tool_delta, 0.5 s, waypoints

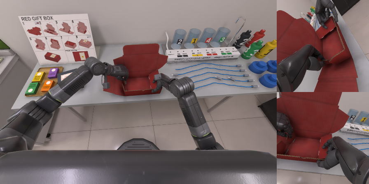R 90 535 374, -45 89 8, 15 -1 99, 31, tips 14 16 124, 15 80 126, 6 44 73, -10 40 64, -21 39 58. L -91 549 432, 3 98 21, -93 10 -36, 0, tips 12 -45 123, 16 -54 126, 6 -45 63, -10 -43 56, -22 -42 51. Base. Head 0 58. Camera 1456, 0 85 53, 100 0 0

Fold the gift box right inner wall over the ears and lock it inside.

R493505511508477497503t502497500i500501500m500500501r500500502l500500501 L503504509498501500500t513466480i507534479m500501501r500500500l500500500 B500500500
